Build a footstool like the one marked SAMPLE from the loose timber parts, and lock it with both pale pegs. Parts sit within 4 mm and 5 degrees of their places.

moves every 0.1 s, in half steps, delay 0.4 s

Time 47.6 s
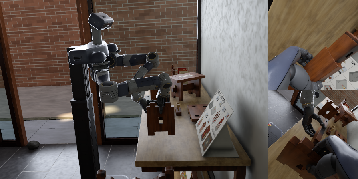C515 R530632615499600500500500600017t515529624i521562625m504561625r488559621l472559609e462582566 L534646665595500469500400500054t514487624i520419625m504418625r488418621l472423609e527574724

B489549500
B491543500
B493535500
B494526500
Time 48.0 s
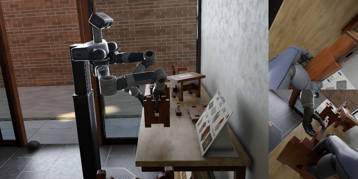C515 R527631644499600500500500600017t515529624i521562625m504561625r488559621l472559609e458582593 L530646694595500469500400501054t514487624i520419625m504418625r488418621l472423609e524574751

B496516501
B498507500
hold
hold
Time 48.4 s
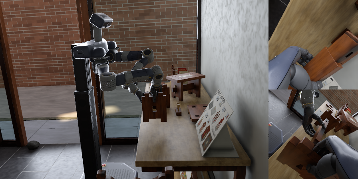C515 R525631662499600500500500600017t515529624i521562625m504561625r488559621l472559609e457582610 L529646712595500469500400501054t514487624i520419625m504418625r488418621l472423609e522574768

hold
hold
hold
R500512521 L499516514
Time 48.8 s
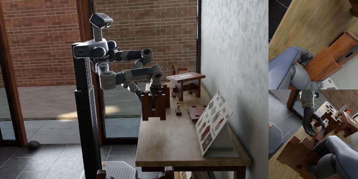C515 R524632664499600500500500600017t515529624i521562625m504561625r488559621l472559609e456582612 L528646714595500469500400500054t514487624i520419625m504418625r488418621l472423609e522574770

R501534534 L501536522
R504550546 L501552530e503550529
R505554553 L501558534e500572548
R503544549 L502548531e498562548
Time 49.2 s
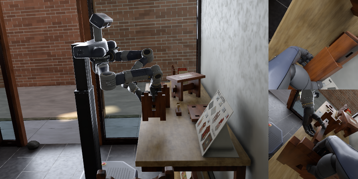C515 R524632665499600500500500600017t515529624i521562625m504561625r488559621l472559609e457583612 L528646715595500469500400501054t514487624i520419625m504418625r488418621l472423609e522575770

R500528535501500497500 L500532523e497536530
R498512517 L497516511e497516511
Le500500500
L497498502t503454484m501516496r500507500
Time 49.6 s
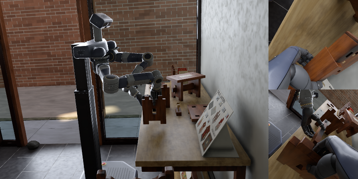C515 R526644674499600500500500600017t515529624i521562625m504561625r488559621l472559609e462590615 L529658721595500469500400500054t514487624i520419625m504418625r488418621l472423609e522588778

hold
hold
hold
hold
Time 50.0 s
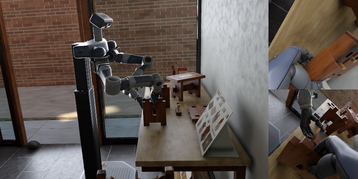C515 R526647678500600501500499600017t515529624i521562625m504561625r488559621l472559609e462591615 L529662723595500469500400500054t514487624i520419625m504418625r488418621l472423609e522590779

R498494504t501519494i500489496r499498499
hold
L498498501
hold
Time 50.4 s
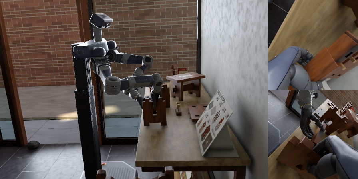C515 R526647678500600501500499600017t515529624i521562625m504561625r488559621l472559609e462591615 L529662723595500469500400500054t515487624i521419625m504418625r487418622l472423609e522590779

hold
R499496510
R499498519497500499500
R500498523
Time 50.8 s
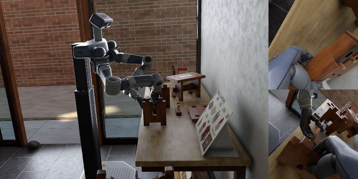C515 R526647678500600501500499600017t515529624i521562625m504561625r487560621l472559609e462591615 L529662723595500469500400500054t515487624i521419625m504418625r487418622l472423609e522590779

R500496523
R499494522e514494504
R498494517e511494503
Re509498504
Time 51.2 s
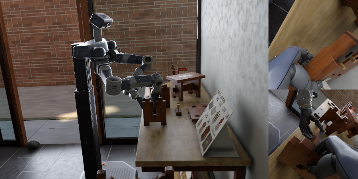C515 R527647681500600499500501600017t515529624i521562625m504561625r487560621l472559609e464591616 L529662723595500469500400500054t515487624i521419625m504418625r487418622l472423609e522590779

R499496505
Lt504454484
hold
R498494504
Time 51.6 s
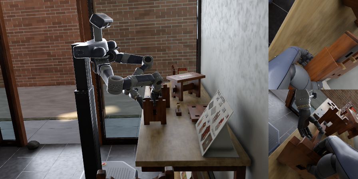C515 R527647684500600499500501600017t515529624i521562625m504561625r487560621l472559609e466590616 L529662723595500469500400500054t515487624i521419625m504418625r487418622l472423609e522590779

R499494519
R500496535
R500496544 L498498504498500501500
R501496546502500499500e526500513
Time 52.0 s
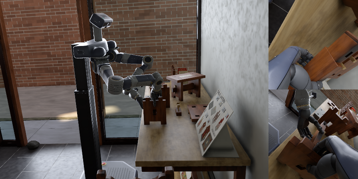C515 R527647684500600500500500600017t515529624i521562625m504561625r487560621l472559609e466591616 L529662723595500469500400500054t515487624i521419625m504418625r487418622l472423609e522590779

R502494538e522496510 L498498501
R501494525
R497496515
R498496508
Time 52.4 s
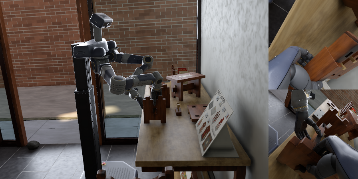C515 R528647692500600500500500600017t515529624i521562625m504561625r487560621l472559609e471591619 L529662723595500469501400501054t515487624i521419625m504418625r487418622l472423609e522590780

R499498505 L497500502
R498502504 L498502501
L499502503
hold
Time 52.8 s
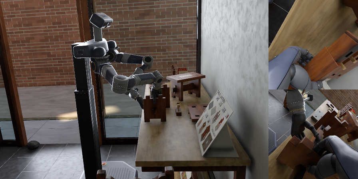C515 R528647696500600500500500600017t515529624i521562625m504561625r487560621l472559609e473591620 L529662723595500469501400501054t515487624i521419625m504418625r487418622l472423609e522590779

hold
hold
hold
R498496501
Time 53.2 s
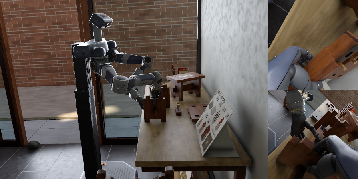C515 R528648696500600500500500600017t515529624i521562625m504561625r487560621l472559609e473591620 L529663723595500469501400501054t515487624i521419625m504418625r487418622l472423609e522590779

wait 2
R497500502t500515496i500491497
Rt500505499i500497499m500498499r500499500
Rt500499500i500501500m500501500r500501500l500501500
Rt500498500i500502500m500503500r500502500l500503500
Rt500497500i500503500m500504500r500504500l500504500
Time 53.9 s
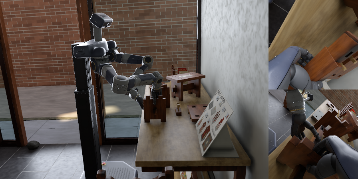C515 R528648696501600500500499600017t515529624i521562625m504561625r487560621l472559609e473592620 L529663723595500469501400501054t515487624i521419625m504418625r487418622l472423609e522590779

Rt500496500i500504500m500504500r500505500l500505500
Rt500490500i500511500m500512500r500514500l500515500
Rt500483500i500519500m500517500r500521500l501521501
Ri500516500m500517500l499519500
Rr500510500l501510499
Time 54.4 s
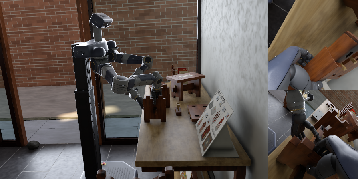C515 R528648696500600500500500600024t515526625i521565625m504564625r487563621l472562609e473592620 L529663723595500469501400501054t515487624i521419625m504418625r487418622l472423609e522590779

Ri500503500l500505499
hold
hold
hold
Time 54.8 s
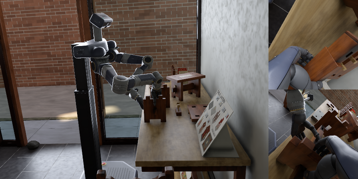C515 R528648696500600500500500600058t515510625i521583625m503583625r487583621l472585610e473592620 L529663723595500469501400501054t515487624i521419625m504418625r487418622l472423609e522590779

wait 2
R498494501
R498474501
R498450504
R499426510e515458498
R502416524e525450504
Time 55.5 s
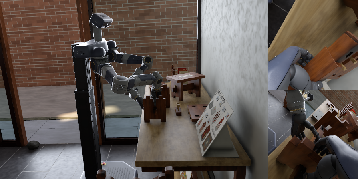C515 R528648696500600500500500600062t515508624i521585626m503585625r487586622l472588609e473591620 L529663723595500469501400501054t515487624i521419625m504418625r487418622l472423609e522590779

R510442557e544466520
R516474588498502501500e565484541
R521492604e577486557
R523498607e574490563 L498498501
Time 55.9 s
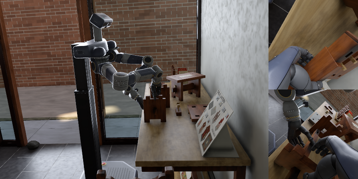C515 R528633698501600500500500600062t515508624i521585626m503585625r487586622l472588609e475583619 L529662723595500469501400501054t515487624i521419625m504418625r487418622l472423609e522590779

R521500604e567494567
R518500603502502499500e561496573
R519498605e556496576
R519498605e554494584
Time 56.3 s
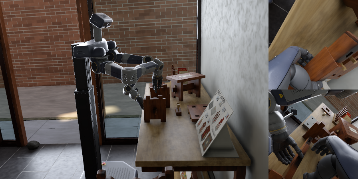C515 R533630719500600499501501600062t515508624i521585626m503585625r487586622l472588609e491580631 L529663723595500469501400501054t515487624i521419625m504418625r487418622l472423609e522590779

R521500604e548498590
R523498603499502498500e539496591
R520498597e531496589
R517498589502502499500e524502588
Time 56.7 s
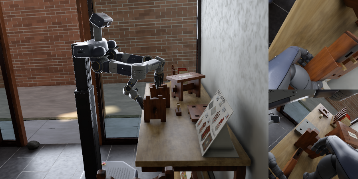C515 R538630742500600500502500600062t515508624i521585626m503585625r487586622l472588609e504578649 L529663723595500469501400501054t515487624i521419625m504418625r487418622l472423609e522590779

R513500569e514504568
R507500547e507498544
R501500522e503500521
Re500502504
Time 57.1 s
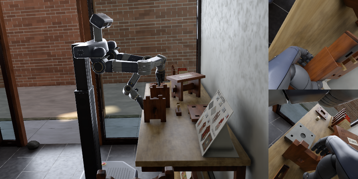C515 R543630764499600499503501600062t515508624i521585626m503585625r487586622l472588609e511577669 L529663723595500469501400501054t515487624i521419625m504418625r487418622l472423609e522590779

hold
hold
hold
hold
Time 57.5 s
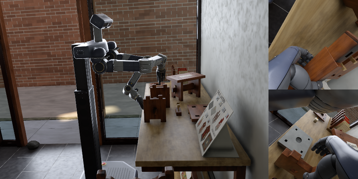C515 R545630771500600500503500600062t515508624i521585626m503585625r487586622l472588609e512577675 L529663723595500469501400501054t515487624i521419625m504418625r487418622l472423609e522591779

R499500498
hold
Lt505454485r501508498
R497498499
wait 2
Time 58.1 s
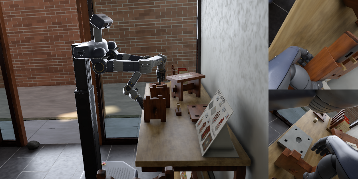C515 R545630770500600500503500600062t515508624i521585626m503585625r487586622l472588609e512577675 L529663723595500469501400501054t515487624i521419625m504418625r487418622l472423609e522591779

R497520499t500509500i500492500m501492500r501491500l500492500
R496544498t500512500i500488500m501488500r501488500l500488500
R496560498t500512500i500488500m500488500r500488500l500490499
R499562498t500511500i500487500m500488500r500488500l500490500e498534508
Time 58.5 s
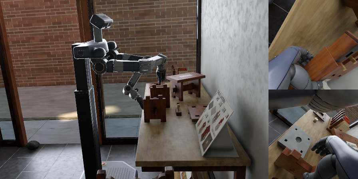C515 R545630770500600500503500600062t515508624i521585626m503585625r487586622l472588609e512577675 L529663723595500469501400501054t515487624i521419625m504418625r488418621l472423609e522591779

R498554501t500510500i500487500m500488500r500488500l500488500e498524508
R497540502t500510500i500494500m500489500r500490500l500488500
R496522500t500504500i500494500m500494500l500495500
R497506499t501506498i500495498m500499499r500494500l500494500
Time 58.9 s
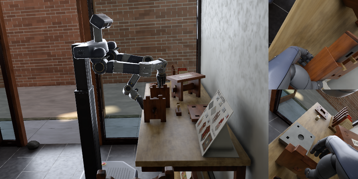C515 R545642770500600500503500600033t515522625i521570626m504571625r488571622l472574609e512584675 L529663723595500469501400501054t515487624i521419625m504418625r488418621l472423609e522591779

Rt502522492i499486495m500496497r500496500
Rt504535484i499481492m500493496
Rt504533486i499482493r501494498
Rt503533486i499480493m500492497r501493497l500498500
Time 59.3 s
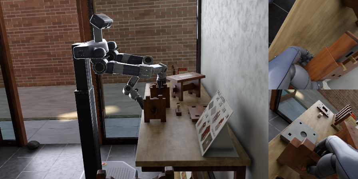C515 R545648770500600500503500600019t515528625i521562626m504561625r488560622l472563609e512587676 L529663723595500469501400501054t515487624i521419625m504418625r488418621l472423609e522591779

Rt503531487
Rt503529488i498482493
Rt502526490i497485494m501494498r500495498l501498499
Rt501522492i498487495m501496499r500496498
Rt501520493i499488496
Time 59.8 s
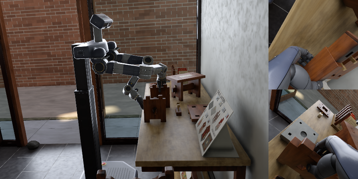C515 R545648770500600500503500600016t516530624i523561626m504561624r488559622l472559609e511587676 L529663723595500469501400501054t515487624i521419625m504418625r488418621l472423609e522591779

Rt501519494i500489496m500497499l501500500
Rt501518495i499490497r501497499l500501500
hold
Rm500498499
Rr500497499
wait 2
R486494492t501519494i500489496m500497499 L498496501502500499500
R474490483 L498494501502500496500
R464488477502498499500 L497494499501500497500
R458490471
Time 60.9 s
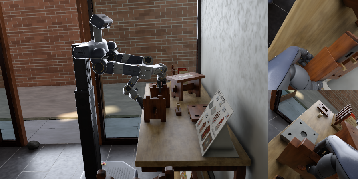C515 R545648770500600500503500600017t515529624i520561626m504561625r487559622l472559609e512587676 L529663723595500469501400501054t515487624i521419625m504418625r488418621l472423609e522591779

R458492471502500499500
R464494477
R480494489
hold
